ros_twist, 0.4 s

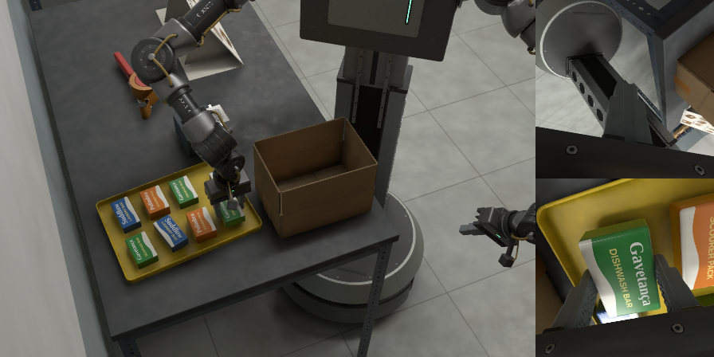R 434 -284 45, -4 -3 -100, 64 -76 0, 56. L 368 319 83, -27 -64 -72, 7 -76 65, 0. Base. Camera 1387 128 1397, -61 -19 -77, -28 96 -2

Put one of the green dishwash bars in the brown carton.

right_twist: {linear: {x: 0.026, y: 0.076, z: 0.260}, angular: {x: 0.01, y: 0.01, z: 0.42}}
right_gripper: {position: 0.048}
left_twist: {linear: {x: 0.000, y: 0.000, z: 0.000}, angular: {x: 0.00, y: 0.00, z: 0.00}}
left_gripper: {position: 0.000}
cmd_vel: {linear: {x: 0.000, y: 0.000}, angular: {z: 0.000}}
